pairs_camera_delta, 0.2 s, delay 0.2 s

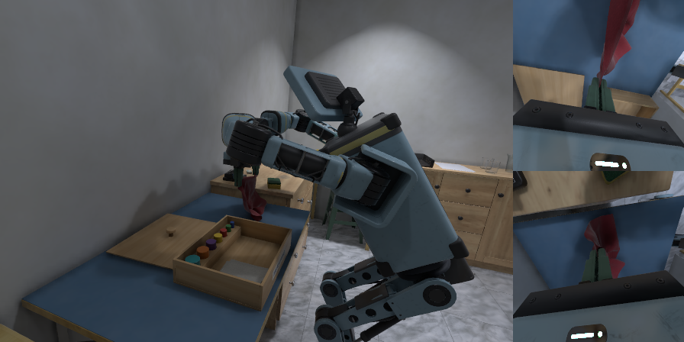R -4 5 1163, -5 96 26, 96 12 -24, 3. L -71 47 988, -5 97 26, 94 13 -32, 2. Base. Camera 462, 5 -97 -25

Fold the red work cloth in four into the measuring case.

R: position x=-54 y=+43 z=+29 rotation rx=+0.1 ry=-0.1 rz=+0.2 grip=+2 | L: position x=-55 y=+42 z=+29 rotation rx=+0.2 ry=-0.2 rz=+0.3 grip=-2 | base forward=+0 left=+0 turn_left=+0.0
